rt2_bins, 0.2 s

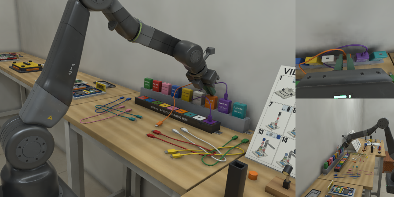R 726 -121 122, 71 0 -70, 0 -100 0, 11. Base. Camera -130 -672 385, 65 70 -29, 74 -67 4

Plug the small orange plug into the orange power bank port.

0 128 128 128 128 129 128 185 128 128 128
